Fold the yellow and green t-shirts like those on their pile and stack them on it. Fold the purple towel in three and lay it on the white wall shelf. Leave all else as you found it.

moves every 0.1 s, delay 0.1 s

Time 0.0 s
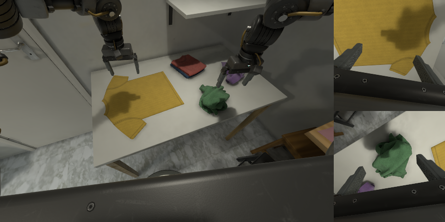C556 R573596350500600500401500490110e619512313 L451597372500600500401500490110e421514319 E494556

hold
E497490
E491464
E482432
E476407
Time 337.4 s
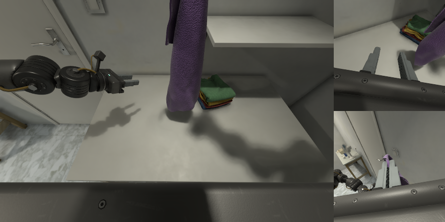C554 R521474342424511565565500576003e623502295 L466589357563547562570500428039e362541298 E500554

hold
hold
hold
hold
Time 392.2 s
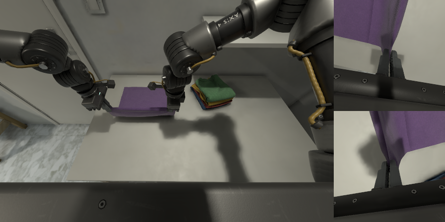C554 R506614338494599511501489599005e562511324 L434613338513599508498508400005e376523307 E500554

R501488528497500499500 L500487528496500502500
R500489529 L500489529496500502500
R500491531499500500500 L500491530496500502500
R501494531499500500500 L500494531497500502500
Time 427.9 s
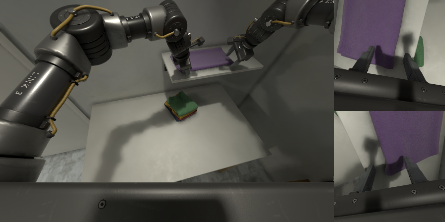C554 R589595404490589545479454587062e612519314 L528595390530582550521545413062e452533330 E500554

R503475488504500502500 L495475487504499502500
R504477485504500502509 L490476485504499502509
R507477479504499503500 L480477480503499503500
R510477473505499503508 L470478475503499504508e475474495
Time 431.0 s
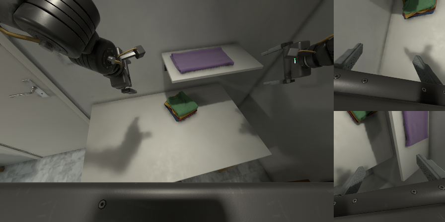C554 R604579361478574563482433572110e654529266 L466579349508579561519559421108e409493309 E500554

done
